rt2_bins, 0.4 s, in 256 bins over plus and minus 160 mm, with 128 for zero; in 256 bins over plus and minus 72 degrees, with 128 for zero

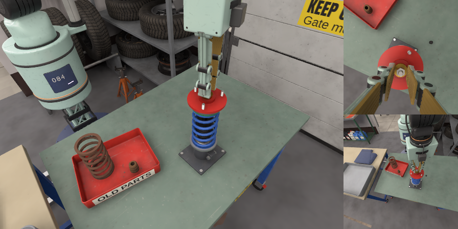R 860 237 327, 0 0 -100, -32 95 0, 27. Camera 1141 -110 665, -56 43 -71, 66 75 -6

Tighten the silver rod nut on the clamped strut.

0 128 128 128 128 128 191 216
